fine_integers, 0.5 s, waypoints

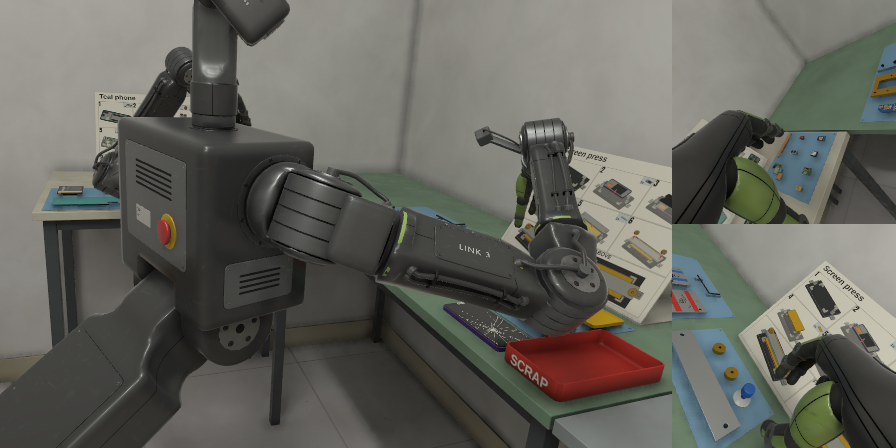R 599 -177 157, 21 19 -96, 92 29 25, 47, tips 15 16 124, 24 78 125, 6 78 125, -10 40 66, -21 39 59. L 328 469 228, 30 15 -94, -85 -39 -34, 96, tips 15 12 123, 21 -106 124, 4 -106 125, -13 -107 122, -28 -104 102. Base. Camera -354 -692 403, 64 71 -28, 76 -65 8
59891,-17687,15726,17954,24741,4296,4724,1502,1574,12399,2383,7782,12512,601,7816,12526,-964,3990,6585,-2085,3901,5922,32794,46937,22793,-23872,15225,-2549,9600,1506,1198,12309,2111,-10565,12424,398,-10619,12530,-1255,-10691,12154,-2813,-10437,10222,0,0,0

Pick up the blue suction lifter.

64308,-16476,11611,16627,24317,1137,4691,1500,1572,12394,2380,7804,12491,602,7731,12494,-979,3983,6610,-2131,3899,5990,32805,46922,22806,-23842,15246,-2578,9600,1502,1195,12310,2112,-10562,12425,397,-10616,12531,-1257,-10693,12153,-2815,-10436,10223,0,1,0
